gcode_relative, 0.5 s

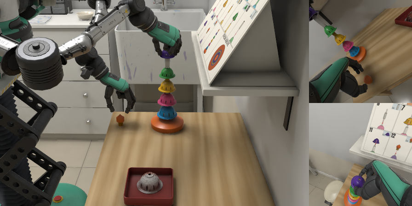R 589 5 282, 0 44 -90, 100 -1 0, 21, tips 15 22 124, 15 70 125, 7 45 62, -10 43 56, -22 42 51. L 417 10 67, 1 1 -100, -100 2 -1, 39, tips 15 -20 124, 23 -73 126, 6 -74 125, -10 -40 66, -21 -39 59. Base. Camera 590 -1102 653, -4 89 -45, 100 4 -1

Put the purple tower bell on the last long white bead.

T1 G91 G1 X0.4 Y0.4 Z-6.6 A0.0 B0.0 C0.0 S6.0
T2 G91 G1 X0.0 Y0.0 Z0.0 A0.0 B0.0 C0.0 S38.8
